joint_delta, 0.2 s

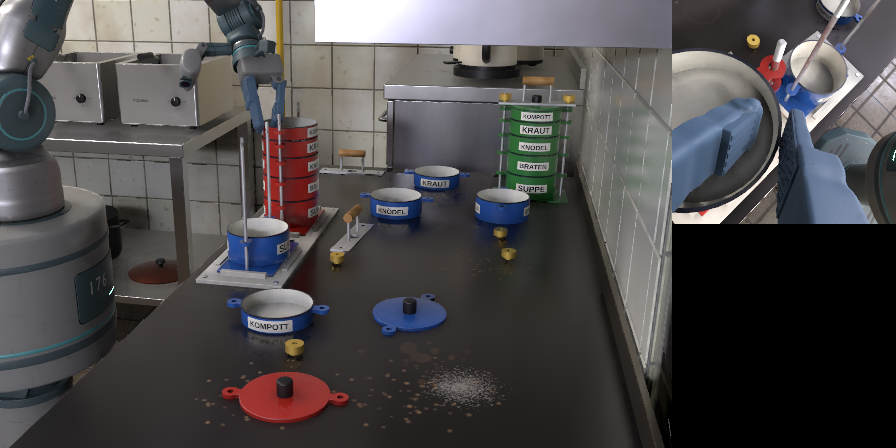R joints -53 25 109 -38 73 -44, 405 259 214, 29 -59 -75, -89 -46 2, 18. Torso joints 19. Base. Camera 736 -1196 505, -12 94 -32, 99 13 0

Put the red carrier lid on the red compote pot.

R504470496506523476522 B500500500
